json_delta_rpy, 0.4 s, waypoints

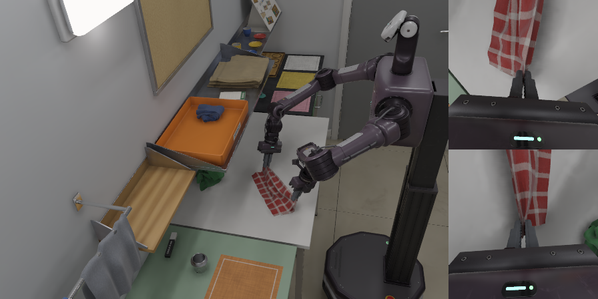R 589 -40 59, 13 32 -94, 76 57 30, 7. L 417 169 59, 35 7 -94, -69 -65 -31, 3. Base. Camera 258 1483 1324, 27 -76 -59, -96 -28 -8

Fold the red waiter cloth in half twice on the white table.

{"right": {"position": {"x": -17.5, "y": -15.1, "z": -32.3}, "rotation": {"roll": -6.2, "pitch": 7.8, "yaw": 0.9}, "grip": 0.07}, "left": {"position": {"x": -19.5, "y": -15.7, "z": -32.5}, "rotation": {"roll": -6.6, "pitch": 7.5, "yaw": -2.3}, "grip": 0.01}, "base": {"forward": 0.1, "left": 0.0, "turn_left": 0.0}}
